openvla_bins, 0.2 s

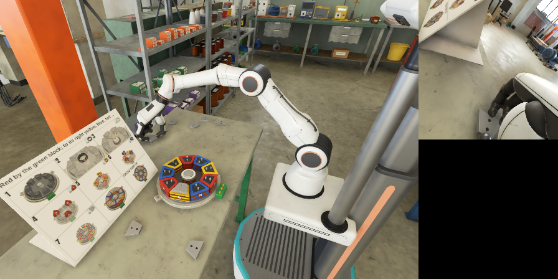R -285 -2 1135, -3 82 57, -84 29 -46, 18, tips 24 38 155, 25 92 156, 9 62 98, -14 57 87, -30 57 79. Base. Camera 660, 0 -81 -58

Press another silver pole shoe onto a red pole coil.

146 124 112 128 128 128 7 128 128 128 128 128 128 128 128 126 128 129 126 127 129 127 128 128 128
